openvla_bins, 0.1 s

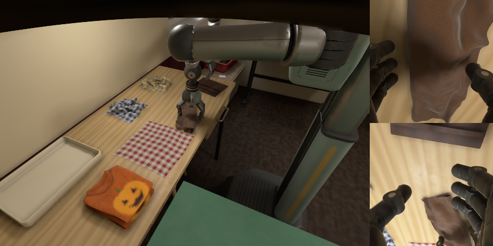R 98 -276 1153, -13 71 69, 88 40 -25, 48, tips 0 -34 145, 23 32 146, 0 32 147, -23 32 146. L 29 -44 1037, -3 76 64, -99 -9 7, 84, tips 0 52 145, 23 -51 147, 0 -50 146, -23 -51 147. Base. Camera 1446, 1 -77 -64

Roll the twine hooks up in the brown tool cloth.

128 128 128 128 128 128 99 128 128 128 128 128 128 128 128 128 128 128 128 128 130 130 128 128 128 165 128 129 128 128 128 128 128 128 128 128 127 128 128 128 128
